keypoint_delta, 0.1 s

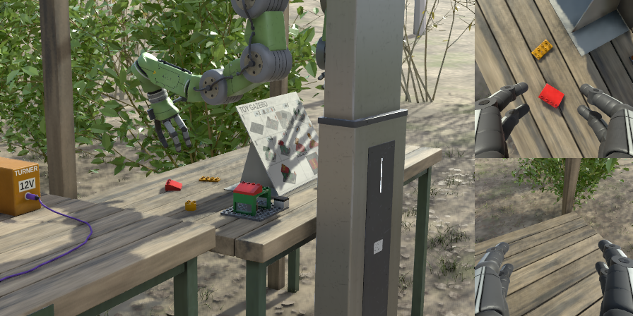R 372 296 2734, -43 58 70, 85 -1 53, 126, tips 18 -74 147, 18 74 147, -18 74 147, -18 -74 147. L -188 442 2267, 32 94 15, 49 -3 -87, 76, tips 18 46 147, 18 -46 146, -18 -46 147, -18 46 147. Base. Camera 585, 0 21 98, 100 0 0

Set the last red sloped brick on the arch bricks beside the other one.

R500500500500500500500501500i500500500m500500500r500500500 L495520504498496479522498500t500500500i500500500m500500500r500500500 B500500500
